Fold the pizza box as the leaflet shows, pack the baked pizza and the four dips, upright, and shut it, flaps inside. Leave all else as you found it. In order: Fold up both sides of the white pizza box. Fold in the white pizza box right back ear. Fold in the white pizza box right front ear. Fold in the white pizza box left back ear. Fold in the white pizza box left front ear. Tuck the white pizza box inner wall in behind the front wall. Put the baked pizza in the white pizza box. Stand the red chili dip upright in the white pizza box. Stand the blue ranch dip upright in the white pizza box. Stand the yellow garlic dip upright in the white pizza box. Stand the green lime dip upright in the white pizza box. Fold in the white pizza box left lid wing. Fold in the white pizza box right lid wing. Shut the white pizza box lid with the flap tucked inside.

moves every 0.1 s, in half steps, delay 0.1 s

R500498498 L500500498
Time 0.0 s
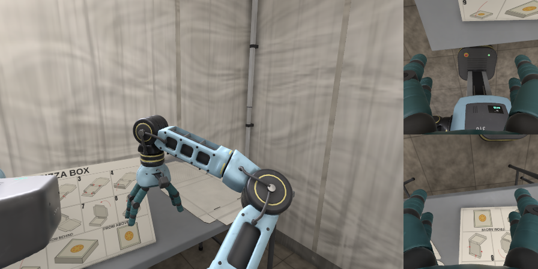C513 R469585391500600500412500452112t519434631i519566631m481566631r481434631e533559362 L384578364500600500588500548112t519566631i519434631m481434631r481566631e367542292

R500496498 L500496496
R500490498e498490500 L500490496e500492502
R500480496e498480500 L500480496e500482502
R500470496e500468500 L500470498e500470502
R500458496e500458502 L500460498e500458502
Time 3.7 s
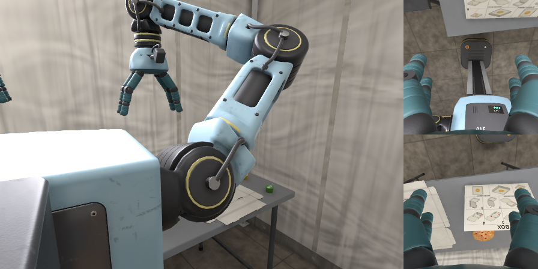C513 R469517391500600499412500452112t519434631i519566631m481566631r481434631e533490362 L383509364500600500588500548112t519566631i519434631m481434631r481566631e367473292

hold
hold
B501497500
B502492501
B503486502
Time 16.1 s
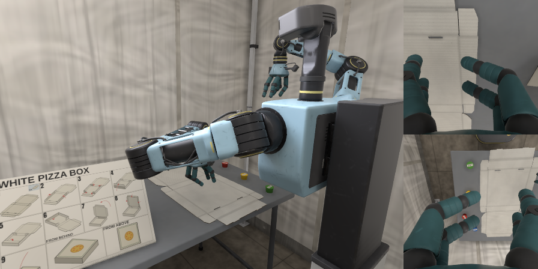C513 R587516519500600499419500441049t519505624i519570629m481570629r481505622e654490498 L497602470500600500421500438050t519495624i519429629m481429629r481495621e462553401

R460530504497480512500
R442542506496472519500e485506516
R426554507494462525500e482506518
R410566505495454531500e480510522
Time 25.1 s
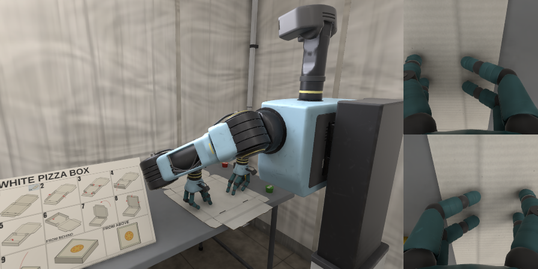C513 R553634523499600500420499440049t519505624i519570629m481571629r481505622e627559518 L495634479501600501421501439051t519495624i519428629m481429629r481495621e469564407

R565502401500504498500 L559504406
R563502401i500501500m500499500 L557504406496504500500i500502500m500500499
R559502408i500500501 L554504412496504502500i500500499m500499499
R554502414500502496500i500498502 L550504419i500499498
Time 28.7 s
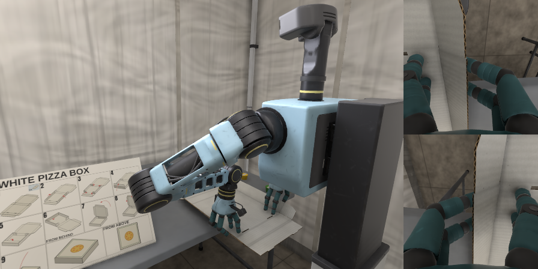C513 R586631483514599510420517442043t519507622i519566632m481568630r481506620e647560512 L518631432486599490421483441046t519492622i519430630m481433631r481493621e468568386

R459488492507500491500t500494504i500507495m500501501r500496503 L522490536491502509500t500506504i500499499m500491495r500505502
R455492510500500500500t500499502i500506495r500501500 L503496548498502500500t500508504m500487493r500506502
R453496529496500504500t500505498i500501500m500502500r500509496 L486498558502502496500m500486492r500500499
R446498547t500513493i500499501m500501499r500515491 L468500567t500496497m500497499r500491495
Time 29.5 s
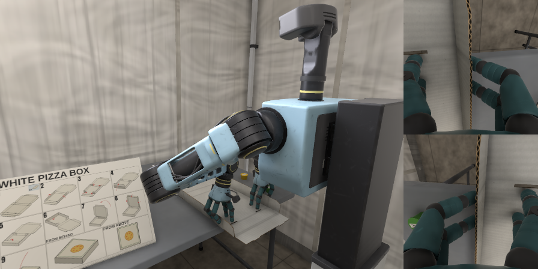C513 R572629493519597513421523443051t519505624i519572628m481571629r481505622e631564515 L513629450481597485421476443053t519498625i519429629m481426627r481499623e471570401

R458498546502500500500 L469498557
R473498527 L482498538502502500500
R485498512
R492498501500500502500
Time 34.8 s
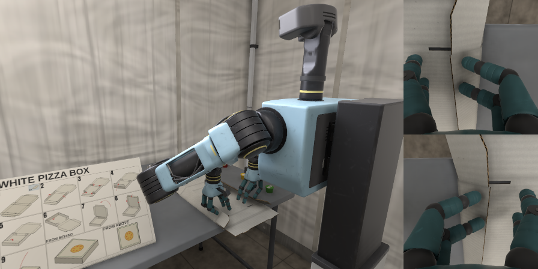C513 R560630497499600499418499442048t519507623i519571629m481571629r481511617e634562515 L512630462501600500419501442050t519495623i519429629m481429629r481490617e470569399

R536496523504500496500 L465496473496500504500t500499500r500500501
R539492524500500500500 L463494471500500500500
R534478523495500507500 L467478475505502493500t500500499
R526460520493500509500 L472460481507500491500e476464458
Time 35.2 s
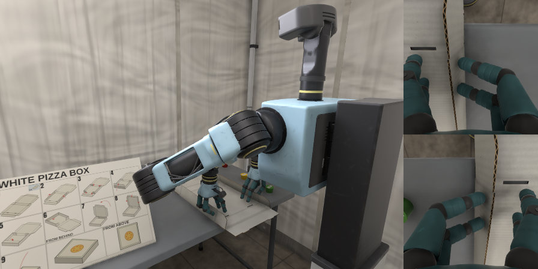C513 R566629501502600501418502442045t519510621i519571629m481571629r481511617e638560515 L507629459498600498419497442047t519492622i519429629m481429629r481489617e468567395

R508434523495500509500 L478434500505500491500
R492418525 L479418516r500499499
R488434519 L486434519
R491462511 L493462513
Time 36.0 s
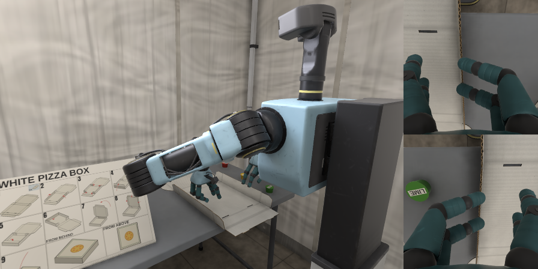C513 R567615506497600498418496442045t519510621i519571629m481571629r481511617e644553516 L501615460503600501419503442047t519492620i519429629m481429630r481488616e464560392

R483498514502500502500t500470510i500469503m500468502r500461514 L505502508t500531510i500529502m500528502r500540514
R450498543507500505500t500446511i500479502m500480502r500439514 L513504525t500558511i500519502m500518502r500563515
R421498570511502507500t500435509i500495501m500495501r500437513e435506516 L520508542t500563509i500506500m500505500r500569512
R404498584515502509500t500454501r500451502e419506518 L525510552t500545501i500493499r500549503
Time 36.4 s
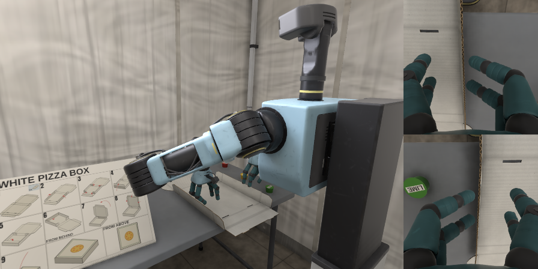C513 R564615509496600499418496442050t519487630i519554633m481553632r481487629e642554516 L502616461503600501419503442055t519516630i519445632m481445632r481513628e464561393

R398496590517502508500t500473497e415504514 L526510556500502502500t500522498
R396494591519500510500t500489498r500486498e413502511 L528510556
R396492591519500510500 L529508553
R396494591519500510500 L529508553500500502500t500501500
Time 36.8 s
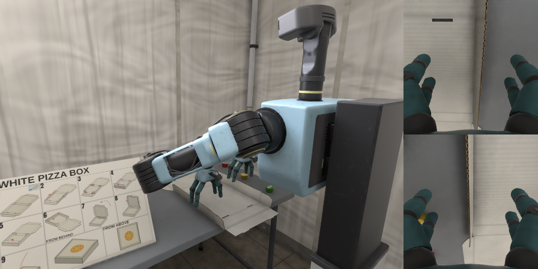C513 R548615523492599507418498443106t519439631i519562632m481561631r481440631e628555519 L506617470502600501418502442106t519561631i519439631m481438631r481560632e467563403

R396494591517500510500 L527508554
R397496593519500510500 L528510556
R396496591519500510500 L527512554500500502500
R400496588519502510500 L527512552
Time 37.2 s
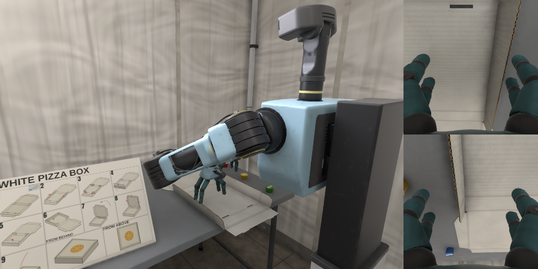C513 R530615539488598515418499442108t519438631i519562631m481561631r481438631e613555519 L511619479501600500418501442108t519562631i519438631m481438631r481561631e472565413

R417510573515502511500 L522522544
R445536550513500507500 L515540531
R471562527509500505500 L510560515
R489580509 L505574506
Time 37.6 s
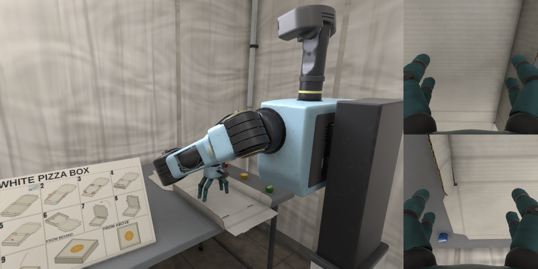C513 R516617552484596523418499443108t519438631i519562631m481561631r481438631e597554515 L514623487501600499418500442108t519562631i519438631m481438631r481561631e478566420

R498574502 L502566500
R500548498 L500542498
hold
hold
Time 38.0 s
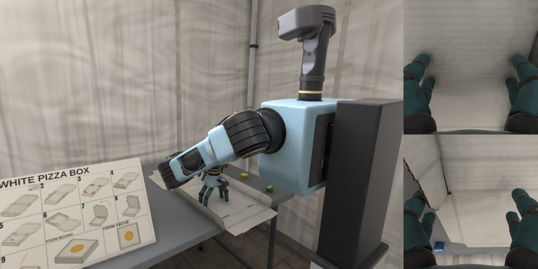C513 R514628553483595524418500443108t519438631i519562631m481561631r481438631e593559511 L515633488501600500418500443108t519562631i519438631m481438631r481562631e480570420

L500508496502500500500
hold
Lm500500501
R498498496
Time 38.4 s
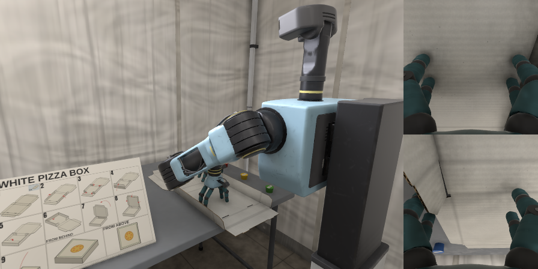C513 R514629553482595525418500443108t519438631i519562631m481561631r481438631e593559510 L515633488500600500418500443108t519562631i519438631m481438631r481562631e480570420

R477494488
R455492476
R444492459
R446494443502498500500t500501500
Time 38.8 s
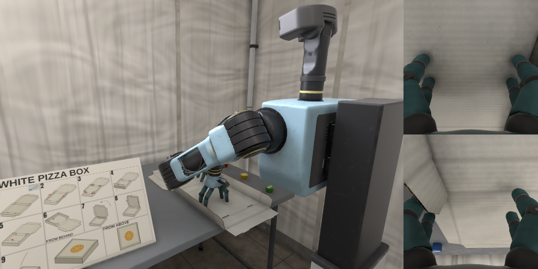C513 R511629552482595525418500443109t519437631i519562631m481561631r481438631e590559509 L515633488500600500418500443108t519562631i519438631m481438631r481562631e480570420

R463498429e483500488
R484500421t500502500e508504503
R508504421 Li500499500r500499500
R531506427t500504501
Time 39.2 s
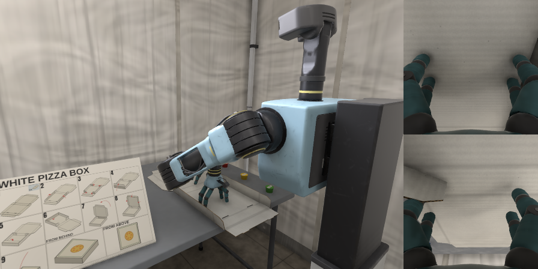C513 R504628542482595526419500442110t518436630i519562631m481561631r481438631e586558507 L515633488500600500418500443109t519563631i519438631m481438632r481563631e480570420

R547506443 Lt499498501m500500499
R556508460 Lr500498501
R560508476 Lm500501499
R557506488 Lt500497501
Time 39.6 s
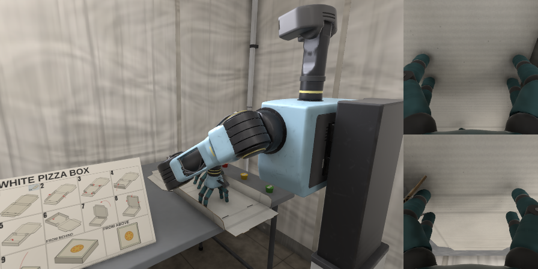C513 R510629532482595526419500442106t518439631i519562631m481561631r481438631e595561511 L515633488500600500418500442109t518563631i519438631m481438631r481563631e480570420

R542504494t501499500
Lr500497501
Rt501498500 Li500501500
Lm500500501
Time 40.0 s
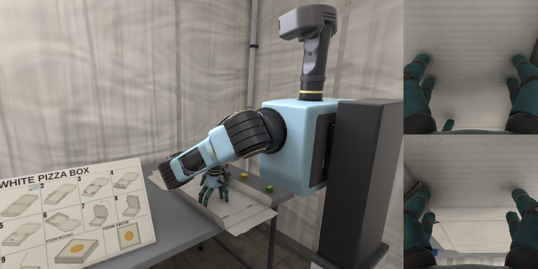C513 R517630530482595526419500442106t519440631i519562631m481561631r481438631e602562513 L515633488500600500418500443109t519563631i519438631m481438630r481563631e480570420

hold
Rt500498499 Lt500497501r500497501
Lm500501501
Lt500496501
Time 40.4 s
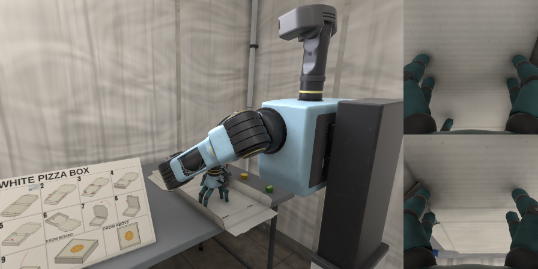C513 R518630530482595525419500442107t519439632i519562631m481561631r481438631e602562513 L515633488500600500418500442109t519563631i519438631m481438631r481563631e480570420

hold
Rt499499500 Lr500496501
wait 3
R498500500
R476498502
R450494507 Lm500502500
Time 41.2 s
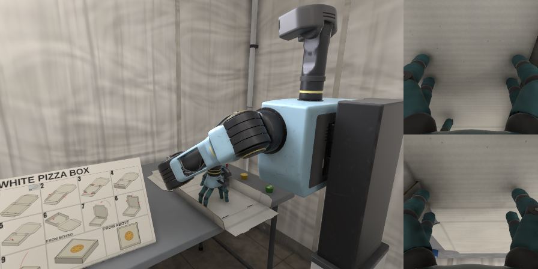C513 R518630530482595525418500442108t518438631i519562631m481561631r481438631e602562513 L514633488500600500418500443109t519562631i519437631m481437631r481562631e480570420

R438488520
R439482532 Lt499496501
R450468541t501500500
R462450542 Li500502501
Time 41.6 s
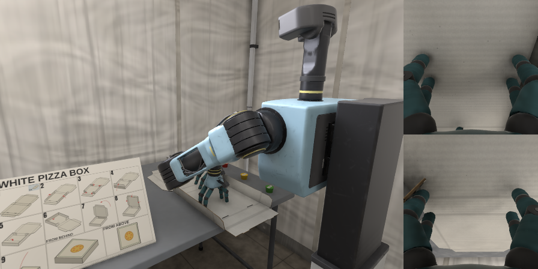C513 R509629533483595525419500442109t518437631i519562631m481561631r481438631e593561510 L514633488500600500418500443109t519562631i519437631m481438631r481562631e480570420

R475426535t500501500 Lm500502501
R488412523
R495428513
hold
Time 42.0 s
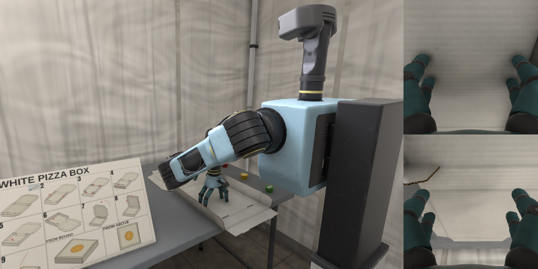C513 R504618539482595525419500442108t519438631i519562631m481561631r481438631e588555509 L514633488500600500418500442109t518562631i519437631m481437631r481562631e480570420

Lm500503501
hold
hold
Lt500496502r500496502
hold
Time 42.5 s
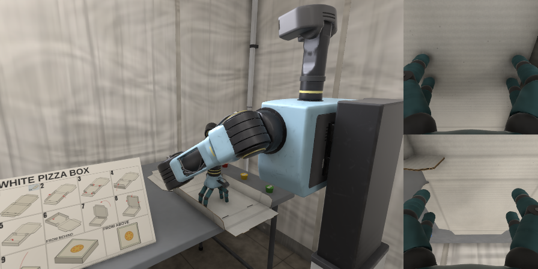C513 R504613540482595525419500442108t518438631i519562631m481561631r481438631e588554510 L514633488500600500418500442109t518562631i519438631m481438631r481562631e480570420

hold
Lt500496501i500502501
R500500502 Lr500496501
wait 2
Li500503500
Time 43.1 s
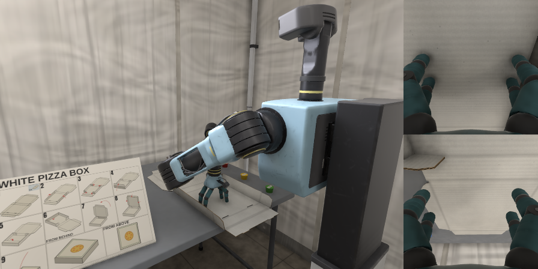C513 R503613540482595525419500442108t518438631i519562631m481561631r481438631e588553510 L514633488500600500418500443108t518562631i519438631m481438631r481562631e480570420

R502500498
R507500493
R537502464496500498500e538502520
R572504431491500495500
R599504404487500491500 Li500502501
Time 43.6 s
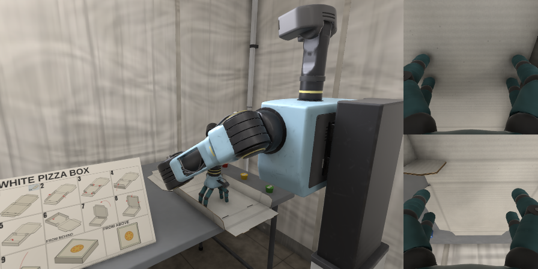C513 R506613537482595525418500442108t518438631i519562631m481561631r481438631e590554511 L514633488500600500418500442108t519562631i519438631m481438631r481562631e480570420

R612506392487500489500
R614506390487500489500
R614506388485502489500 Lt500496501
R614506388485502489500e577512510 Li500502501
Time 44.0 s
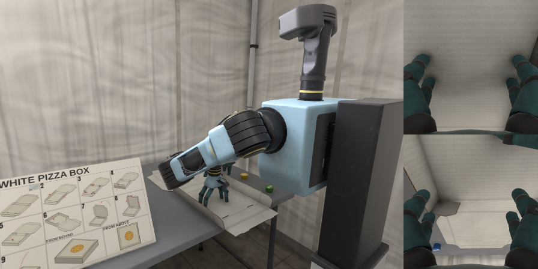C513 R524614520486597519418500442108t518438631i519562631m481561631r481438631e605557516 L514633488500600500418500443108t519562631i519438631m481438631r481562631e480570420

R614506388485500489500e573508507
R615508384485498487500 Lr500495501
R616512376485494487500i500507498
R613510384484496485500
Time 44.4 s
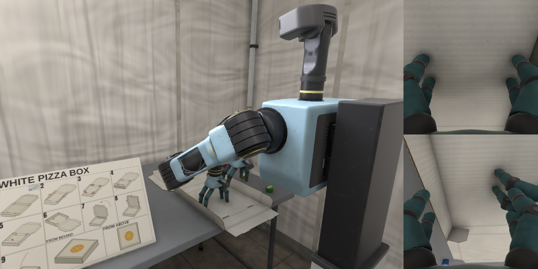C513 R542615502491599512418499443105t518438631i519559632m481561631r481438631e619558518 L515633488499600501418500443108t519562631i519438631m481438631r481562631e480570420

R612508388485498487500 Lr500496501
R610508391485500487500
R604512397487500489500
R581530422489500491500
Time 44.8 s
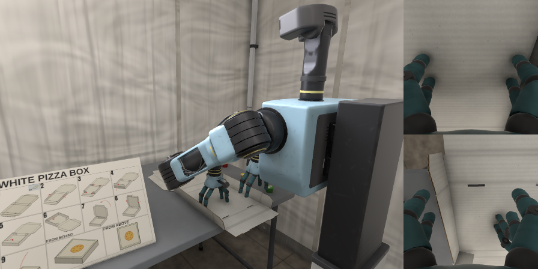C513 R561616484496600504418499443108t518438631i519562631m481561631r481438631e629561516 L515633488500600500418500443108t519562631i519438631m481438631r481562631e480570420

R551552449 Lm500502501
R523572472
R504574481 Lt500497502
R481552474498500498500
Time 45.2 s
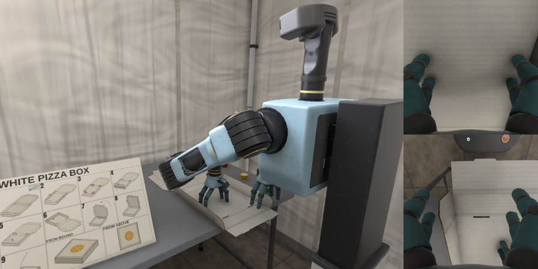C513 R569625475499600501418500443108t518438631i519562631m481561631r481438631e635564514 L515633488500600500418500443108t519562631i519438631m481438631r481562631e480570420

R460522462e443528492
R438504462e421524494
R423498473 Li500502501m500501500r500497501
R417500496
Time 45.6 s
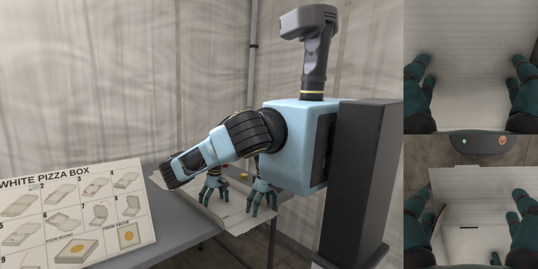C513 R562630470500600500418500443108t518438631i519562631m481561631r481437631e627569512 L515633488500600500418500443108t519562632i519438631m481439632r481562631e480570420

R419502518r500502501 Lt499496501
R434504543 L500508500r500497502
R448506559r500503501
R468506567 Lm500501500
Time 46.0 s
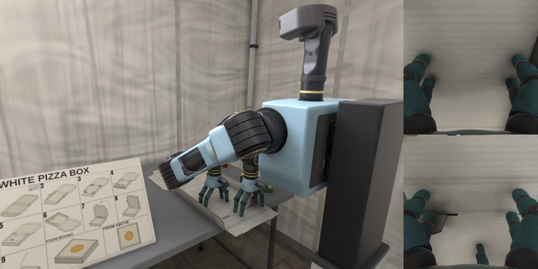C513 R550630473501600500418500443108t518438631i519562631m481561631r481437631e616571511 L515633488500600500418500443108t519562632i519438631m481438631r481562631e481570420

R488506565r500502500
R499502546 Lt500496500
hold
R501500510 Lr500497500
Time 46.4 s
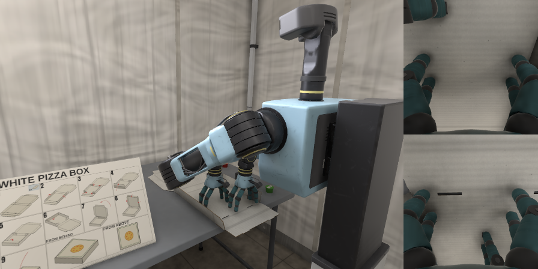C513 R547631483500600500418500443108t518438631i519562631m481561631r481440632e617568512 L515633488499600500418500443107t518561631i519438632m481439631r481562632e481570421

Rr500498499 Li500501500
Rr500497499 Lt500498501r500497500
R502500496 Lt500499501m500500501
R500498476r500497499
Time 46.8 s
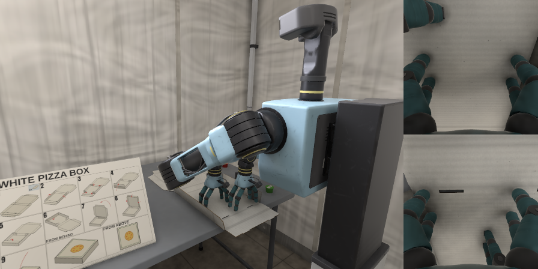C513 R547631484500600500418500443108t518438631i519562631m481561631r481440631e617568513 L515633488500600500418500443106t519561631i519438631m481439631r481562631e481570420

R501494454
R510490439r500497500
R520482438 Lt500499501r500498501
R527466445r500499500 Lm500500499
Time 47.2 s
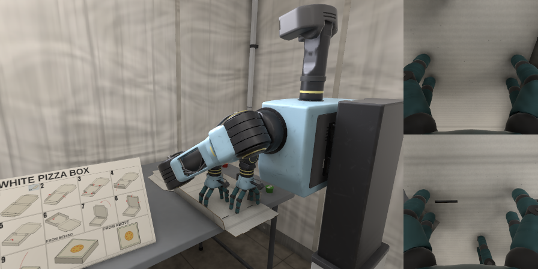C513 R548630477500600500418500443108t518438631i519562631m481561631r481437631e616569512 L515633488500600500418500443106t519561631i519439631m481438632r481562631e481570420

R526448459r500501500 Lm500499499
R522428474 Lm500499499
R517418484 Lt500499500
R509436491 Li500500499
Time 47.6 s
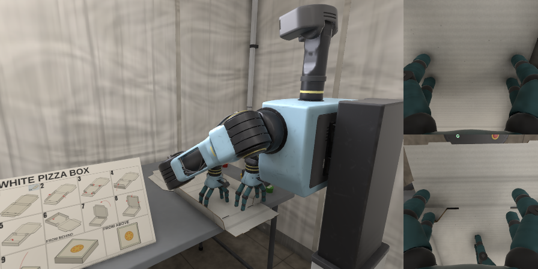C513 R552621470499600500418500443108t518438631i519562631m481561631r481438631e616569512 L515633488500600500418500443107t519561632i519439631m481438631r481562631e481570421

Lt499500500
hold
Li500499500m500499500
hold
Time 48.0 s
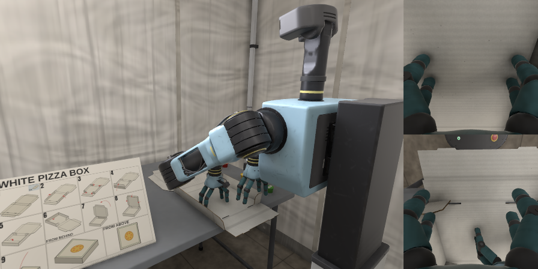C513 R553615469500600500418500443108t518438631i519562631m481561631r481438631e615567513 L515633488500600500418499443107t518562631i519439630m481438631r481562631e481570421

Li500499501
Lt500500499r500497501
hold
R498498498
hold
Lt500500501
